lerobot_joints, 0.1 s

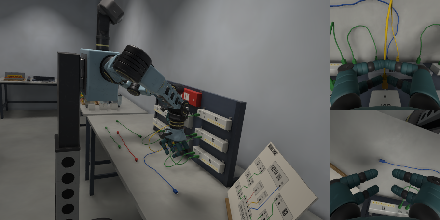R joints 42 106 -73 131 78 -58 -77, 289 -402 173, 2 1 -100, -30 95 0, 24, tips 19 -20 109, 19 20 109, -19 20 109, -19 -20 109. L joints 58 0 -69 75 51 -99 -24, 465 -59 188, 4 1 -100, -1 100 1, 0, tips 19 4 107, 19 -6 107, -19 -11 108, -19 11 108. Torso joints 805. Base. Camera -184 -1214 589, 44 87 -22, 90 -43 9
{"right_j1.pos": 41.7, "right_j2.pos": 105.9, "right_j3.pos": -73.4, "right_j4.pos": 130.9, "right_j5.pos": 78.2, "right_j6.pos": -58.0, "right_j7.pos": -77.0, "right_grip.pos": 22, "right_thumb_x.pos": 18.6, "right_thumb_y.pos": -20.2, "right_thumb_z.pos": 108.8, "right_index_x.pos": 18.6, "right_index_y.pos": 20.1, "right_index_z.pos": 108.7, "right_middle_x.pos": -18.6, "right_middle_y.pos": 20.3, "right_middle_z.pos": 109.2, "right_ring_x.pos": -18.6, "right_ring_y.pos": -20.0, "right_ring_z.pos": 109.1, "left_j1.pos": 58.2, "left_j2.pos": -0.4, "left_j3.pos": -68.7, "left_j4.pos": 74.5, "left_j5.pos": 50.7, "left_j6.pos": -98.5, "left_j7.pos": -24.4, "left_grip.pos": 0, "left_thumb_x.pos": 18.6, "left_thumb_y.pos": 4.0, "left_thumb_z.pos": 107.2, "left_index_x.pos": 18.6, "left_index_y.pos": -5.6, "left_index_z.pos": 107.1, "left_middle_x.pos": -18.6, "left_middle_y.pos": -11.1, "left_middle_z.pos": 107.8, "left_ring_x.pos": -18.6, "left_ring_y.pos": 10.9, "left_ring_z.pos": 107.7, "t1.pos": 804.6, "forward.pos": 0.0, "left.pos": 0.0, "turn_left.pos": 0.0}

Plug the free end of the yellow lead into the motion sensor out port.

{"right_j1.pos": 41.7, "right_j2.pos": 106.0, "right_j3.pos": -73.4, "right_j4.pos": 130.9, "right_j5.pos": 78.3, "right_j6.pos": -57.9, "right_j7.pos": -77.1, "right_grip.pos": 22, "right_thumb_x.pos": 18.6, "right_thumb_y.pos": -20.7, "right_thumb_z.pos": 108.5, "right_index_x.pos": 18.6, "right_index_y.pos": 20.3, "right_index_z.pos": 108.7, "right_middle_x.pos": -18.6, "right_middle_y.pos": 20.7, "right_middle_z.pos": 109.4, "right_ring_x.pos": -18.6, "right_ring_y.pos": -19.7, "right_ring_z.pos": 109.0, "left_j1.pos": 58.2, "left_j2.pos": -0.2, "left_j3.pos": -68.5, "left_j4.pos": 74.2, "left_j5.pos": 50.5, "left_j6.pos": -97.8, "left_j7.pos": -24.7, "left_grip.pos": 0, "left_thumb_x.pos": 18.6, "left_thumb_y.pos": -9.2, "left_thumb_z.pos": 94.5, "left_index_x.pos": 18.6, "left_index_y.pos": 14.4, "left_index_z.pos": 86.1, "left_middle_x.pos": -18.6, "left_middle_y.pos": 9.9, "left_middle_z.pos": 87.1, "left_ring_x.pos": -18.6, "left_ring_y.pos": -10.0, "left_ring_z.pos": 87.1, "t1.pos": 804.6, "forward.pos": 0.2, "left.pos": 0.0, "turn_left.pos": 0.0}
